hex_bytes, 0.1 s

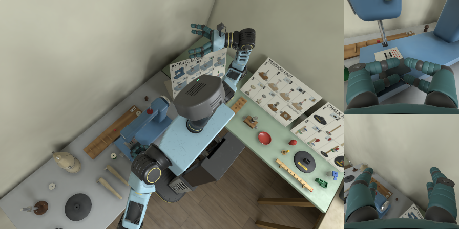R 168 670 627, -95 28 12, 9 -10 99, 112, tips 19 -66 131, 19 66 131, -19 66 131, -19 -66 131. L -59 1221 292, -34 38 86, 93 0 37, 7, tips 19 12 109, 19 -11 109, -19 -11 109, -19 12 109. Base. Camera 1290, 11 92 38, 99 -12 0

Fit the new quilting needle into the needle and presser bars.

80080080080080080000080080080080080080080080080080080080080281780279780082BEFF800800800800800800800800800800800800800800800
